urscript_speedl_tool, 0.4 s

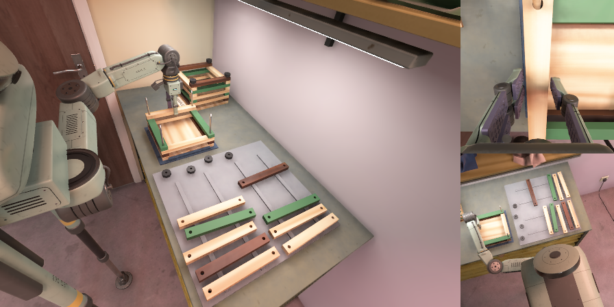R -216 574 883, 0 100 0, 49 0 -87, 38. Base. Camera 674, 7 69 72, 100 -10 0

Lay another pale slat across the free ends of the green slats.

speedl(in_tool([-0.001, 0.013, -0.174, 0.00, 0.00, 0.00]), a=5)
rq_move(175)
set_base([0.000, 0.000, 0.000])
